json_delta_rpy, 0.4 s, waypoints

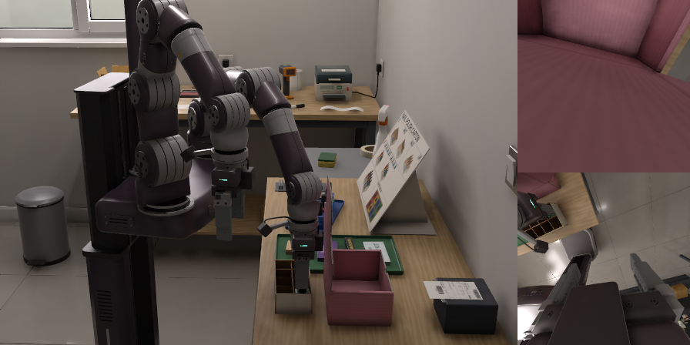R 258 -360 290, 0 0 -100, 0 -100 0, 94. L 374 -181 78, 0 -2 -100, 21 -98 2, 30. Base. Camera 558 -1494 821, -20 92 -34, 98 21 -1

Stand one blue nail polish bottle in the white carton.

{"right": {"position": {"x": 0.1, "y": 0.0, "z": 0.0}, "rotation": {"roll": -0.1, "pitch": -0.1, "yaw": 0.0}}, "left": {"position": {"x": -12.4, "y": 33.6, "z": 40.7}, "rotation": {"roll": 0.0, "pitch": 0.0, "yaw": -1.5}}}
